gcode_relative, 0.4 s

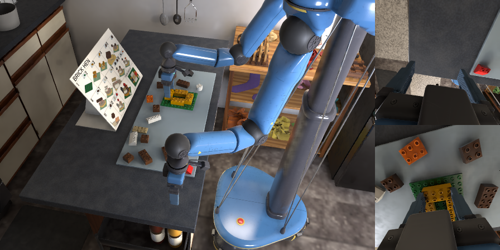R 541 -89 964, 0 0 -100, -3 -100 0, 56. L 380 469 998, 0 0 -100, 0 -100 0, 94. Base. Camera 251 1058 1910, 12 -70 -71, -98 -19 2

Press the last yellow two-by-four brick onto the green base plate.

T1 G91 G1 X-3.4 Y0.1 Z-4.6 A0.0 B0.0 C0.5 S46.9
